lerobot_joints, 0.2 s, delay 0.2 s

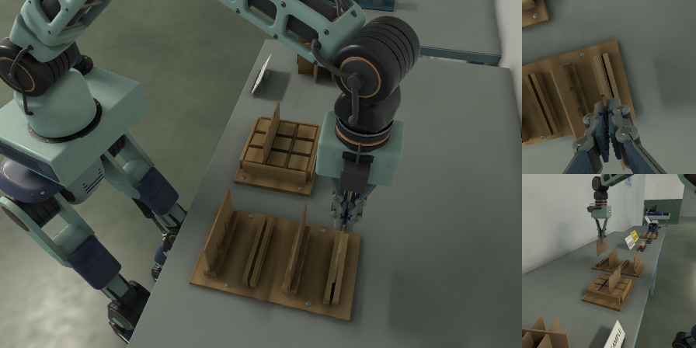R joints -10 43 -20 64 14 75 67, 642 -6 160, 1 1 -100, 97 24 1, 2. Torso joints 356. Camera 722 -378 697, -33 55 -76, 88 48 -3
{"j1.pos": -9.7, "j2.pos": 42.6, "j3.pos": -19.6, "j4.pos": 63.8, "j5.pos": 14.2, "j6.pos": 75.5, "j7.pos": 67.5, "grip.pos": 1, "t1.pos": 355.8}

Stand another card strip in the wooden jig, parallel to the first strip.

{"j1.pos": -20.4, "j2.pos": 30.2, "j3.pos": -20.2, "j4.pos": 77.7, "j5.pos": 10.8, "j6.pos": 74.0, "j7.pos": 75.8, "grip.pos": 0, "t1.pos": 355.7}
